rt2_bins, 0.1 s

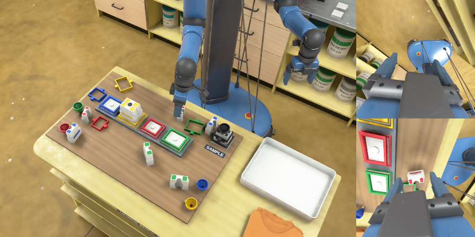R 311 -339 82, -5 -10 -99, -88 47 0, 74. L 330 172 107, 0 0 -100, -19 -98 0, 94. Base. Camera 1173 -580 1188, -58 16 -80, 27 96 0

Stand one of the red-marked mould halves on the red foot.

0 129 128 126 128 128 128 55 128 128 128 128 128 128 0 128 128 128
